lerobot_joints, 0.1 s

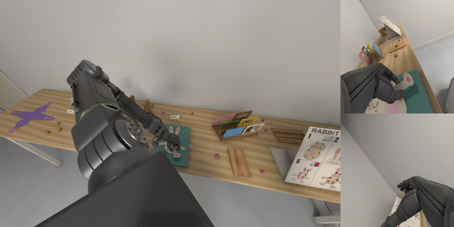R joints 52 72 -23 128 41 -61 129, 541 -279 547, 75 63 -21, 65 -76 5, 81, tips 13 -10 103, 18 89 104, 3 90 105, -11 90 102, -24 88 86. L joints 29 96 -85 127 21 -6 58, 281 304 75, -10 -22 -97, -91 42 0, 5, tips 13 -28 104, 13 -54 105, 6 -38 53, -9 -35 47, -18 -34 43. Torso joints 759. Base. Head 56 46. Camera 98 67 670, 39 58 -72, 83 -56 0
{"right_j1.pos": 52.2, "right_j2.pos": 72.0, "right_j3.pos": -23.0, "right_j4.pos": 128.4, "right_j5.pos": 40.9, "right_j6.pos": -61.4, "right_j7.pos": 129.1, "right_grip.pos": 100, "right_thumb_x.pos": 12.5, "right_thumb_y.pos": -10.4, "right_thumb_z.pos": 103.3, "right_index_x.pos": 17.8, "right_index_y.pos": 89.0, "right_index_z.pos": 104.3, "right_middle_x.pos": 3.3, "right_middle_y.pos": 89.6, "right_middle_z.pos": 105.3, "right_ring_x.pos": -10.6, "right_ring_y.pos": 89.9, "right_ring_z.pos": 102.2, "right_little_x.pos": -23.7, "right_little_y.pos": 87.9, "right_little_z.pos": 85.8, "left_j1.pos": 28.8, "left_j2.pos": 96.5, "left_j3.pos": -85.3, "left_j4.pos": 127.3, "left_j5.pos": 20.9, "left_j6.pos": -5.9, "left_j7.pos": 57.6, "left_grip.pos": 7, "left_thumb_x.pos": 12.9, "left_thumb_y.pos": -27.9, "left_thumb_z.pos": 103.9, "left_index_x.pos": 13.1, "left_index_y.pos": -54.3, "left_index_z.pos": 104.8, "left_middle_x.pos": 5.7, "left_middle_y.pos": -37.6, "left_middle_z.pos": 52.9, "left_ring_x.pos": -8.5, "left_ring_y.pos": -35.0, "left_ring_z.pos": 47.4, "left_little_x.pos": -18.2, "left_little_y.pos": -34.4, "left_little_z.pos": 42.8, "t1.pos": 759.1, "forward.pos": 0.0, "left.pos": 0.0, "turn_left.pos": 0.0, "pan.pos": 56.1, "tilt.pos": 46.1}

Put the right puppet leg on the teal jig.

{"right_j1.pos": 52.1, "right_j2.pos": 72.1, "right_j3.pos": -23.0, "right_j4.pos": 128.4, "right_j5.pos": 40.9, "right_j6.pos": -61.4, "right_j7.pos": 129.2, "right_grip.pos": 100, "right_thumb_x.pos": 12.5, "right_thumb_y.pos": -10.3, "right_thumb_z.pos": 103.3, "right_index_x.pos": 17.8, "right_index_y.pos": 89.0, "right_index_z.pos": 104.3, "right_middle_x.pos": 3.3, "right_middle_y.pos": 89.6, "right_middle_z.pos": 105.3, "right_ring_x.pos": -10.6, "right_ring_y.pos": 89.9, "right_ring_z.pos": 102.2, "right_little_x.pos": -23.7, "right_little_y.pos": 87.8, "right_little_z.pos": 85.8, "left_j1.pos": 31.3, "left_j2.pos": 94.5, "left_j3.pos": -88.6, "left_j4.pos": 125.5, "left_j5.pos": 17.7, "left_j6.pos": -5.7, "left_j7.pos": 59.7, "left_grip.pos": 0, "left_thumb_x.pos": 14.1, "left_thumb_y.pos": -42.4, "left_thumb_z.pos": 99.1, "left_index_x.pos": 15.2, "left_index_y.pos": -40.0, "left_index_z.pos": 100.2, "left_middle_x.pos": 5.7, "left_middle_y.pos": -37.6, "left_middle_z.pos": 52.9, "left_ring_x.pos": -8.8, "left_ring_y.pos": -34.4, "left_ring_z.pos": 48.2, "left_little_x.pos": -17.9, "left_little_y.pos": -34.5, "left_little_z.pos": 42.6, "t1.pos": 759.2, "forward.pos": 0.0, "left.pos": -0.1, "turn_left.pos": 0.0, "pan.pos": 55.9, "tilt.pos": 46.0}
